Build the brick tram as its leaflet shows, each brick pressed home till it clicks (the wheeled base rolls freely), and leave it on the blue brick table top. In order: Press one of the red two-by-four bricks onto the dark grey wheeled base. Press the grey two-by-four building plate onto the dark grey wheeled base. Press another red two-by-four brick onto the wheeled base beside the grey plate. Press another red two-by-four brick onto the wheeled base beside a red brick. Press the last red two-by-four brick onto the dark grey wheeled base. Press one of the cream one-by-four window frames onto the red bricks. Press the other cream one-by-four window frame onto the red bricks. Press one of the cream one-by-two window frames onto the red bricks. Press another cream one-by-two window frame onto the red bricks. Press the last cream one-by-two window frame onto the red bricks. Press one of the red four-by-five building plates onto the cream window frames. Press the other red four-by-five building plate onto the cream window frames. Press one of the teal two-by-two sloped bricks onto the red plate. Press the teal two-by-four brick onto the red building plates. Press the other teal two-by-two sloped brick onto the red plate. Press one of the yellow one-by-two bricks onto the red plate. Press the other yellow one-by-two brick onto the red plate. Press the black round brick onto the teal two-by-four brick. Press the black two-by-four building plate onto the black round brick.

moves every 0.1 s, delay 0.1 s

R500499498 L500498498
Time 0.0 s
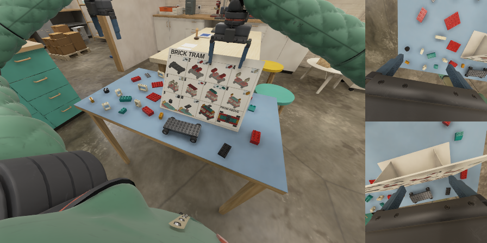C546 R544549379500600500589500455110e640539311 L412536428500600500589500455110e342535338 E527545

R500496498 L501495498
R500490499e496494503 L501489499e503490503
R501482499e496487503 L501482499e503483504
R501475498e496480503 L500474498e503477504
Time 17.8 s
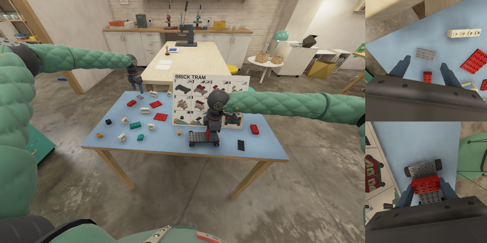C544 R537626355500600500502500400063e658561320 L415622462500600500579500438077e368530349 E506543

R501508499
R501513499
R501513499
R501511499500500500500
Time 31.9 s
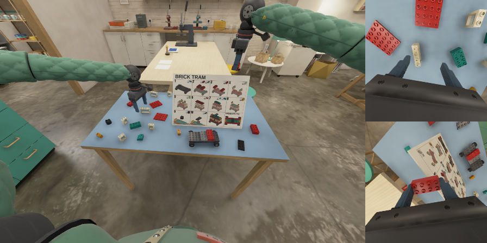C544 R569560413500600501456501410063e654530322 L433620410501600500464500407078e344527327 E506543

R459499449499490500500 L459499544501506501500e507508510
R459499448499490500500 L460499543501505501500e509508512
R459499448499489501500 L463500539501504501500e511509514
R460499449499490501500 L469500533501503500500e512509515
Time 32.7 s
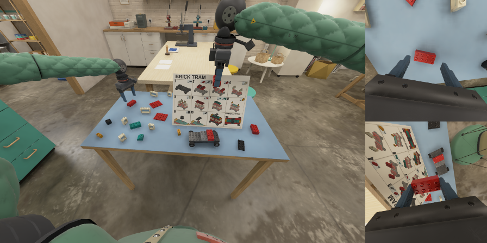C544 R536561372501600501484501401063e651528324 L406622438501600500454500411078e346532330 E506543

R475514468499494501500
R480519474500495500500
R485522479500496500500e492509509 L502498499
R488527483500496501500
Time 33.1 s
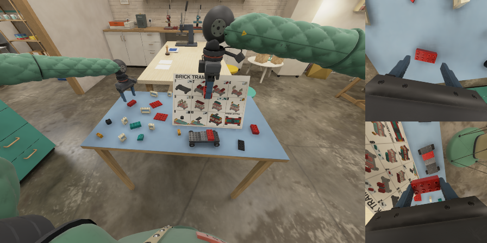C544 R526567360501600501491501400063e647529328 L406622439501600500454501411078e346533331 E506543

R490531486500496501500
R493538490500496500500
R496543494500496500500
R499552496500496500500
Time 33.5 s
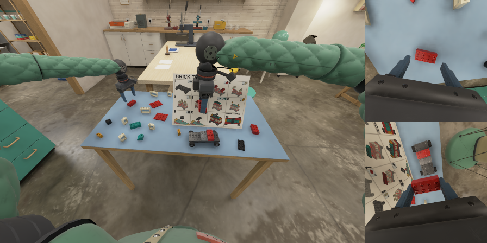C544 R522582355500600500497500400063e645535331 L406622439501600500454501411078e346533331 E506543

R500558498500496500500e500533504
R501560499
R501557499
R501549498
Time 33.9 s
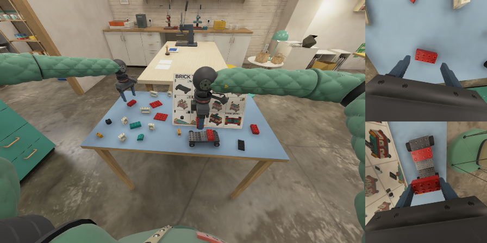C544 R522607355501600500502500400063e645548332 L406622439501600500454501411078e346533331 E506543

R501538498
R500525499
R500515499
R501506499
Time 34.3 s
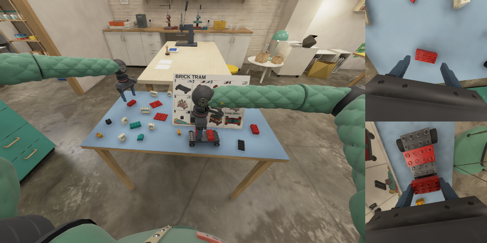C544 R522622355500600500502500400063e645558332 L406622439501600500454501411078e346533330 E506543

R501501499
hold
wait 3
R502499499 L502498499
L502497498
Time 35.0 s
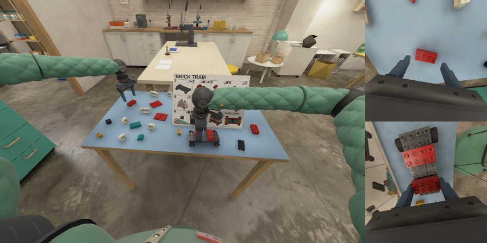C544 R522623355500600500502500400063e645560332 L406622439501600500454501411078e346533331 E506543

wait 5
L501498499
hold
hold
hold
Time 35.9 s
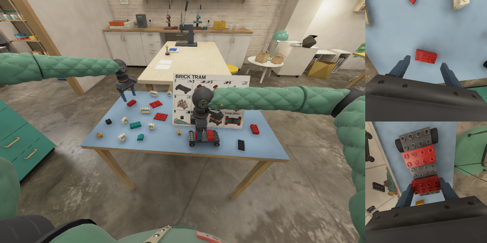C544 R522623355500600500501500400063e645560332 L406622438501600500454501411078e346533331 E506543

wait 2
R500501498
R500504498e497502502
R500505498
R500503499
R501502499
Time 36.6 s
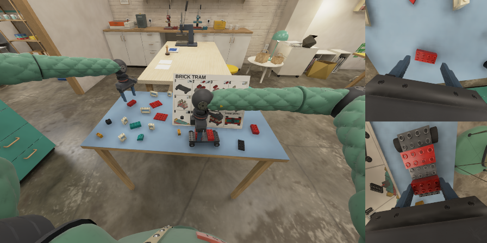C544 R522625354500600500501500400063e645560332 L406622438501600500454501411078e346533331 E506543

R501502499
hold
hold
hold
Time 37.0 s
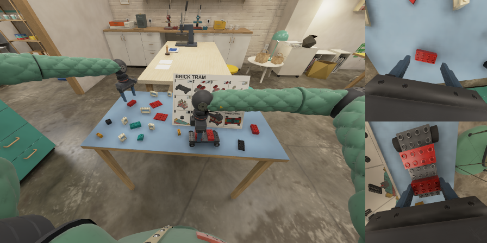C544 R522626354500600500502500400063e645560332 L406622438501600500454501411078e346533331 E506543

R501507499
R501513499
R501513499
hold
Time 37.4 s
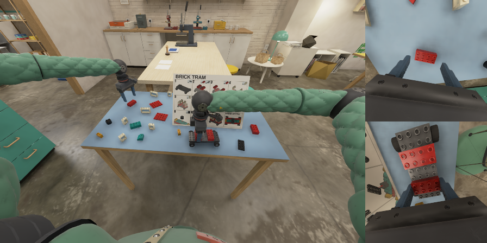C544 R522627355500600500502500400063e645561333 L406622439501600500454501411078e346533331 E506543

hold
hold
hold
R502505499 L501505500
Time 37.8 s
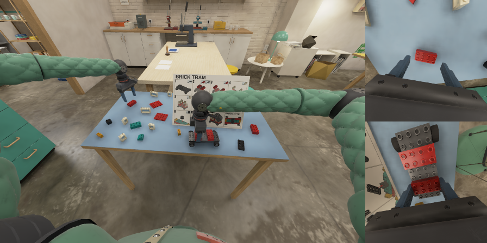C544 R522627355500600500502500400063e645561333 L406622439501600500454501411078e347533332 E506543

R502500499 L500513500
R501499499 L500522500
L500524500500500501500e510510512
L500519499
